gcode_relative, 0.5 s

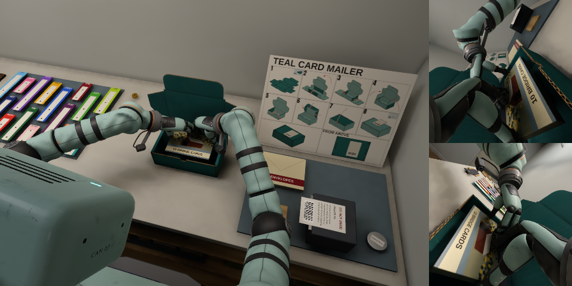R 593 9 919, 14 22 -96, 31 92 26, 52, tips 10 -18 100, 18 45 105, 4 47 105. L 589 59 921, 42 -17 -89, -25 92 -30, 52, tips 10 18 100, 18 -47 105, 4 -46 105. Base. Camera 52 -203 1617, 59 18 -79, 26 -96 -2

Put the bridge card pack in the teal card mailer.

T1 G91 G1 X0.8 Y-3.1 Z-50.7 A0.0 B0.0 C0.0 S36.7
T2 G91 G1 X0.7 Y2.3 Z-50.7 A0.0 B0.0 C0.0 S37.1
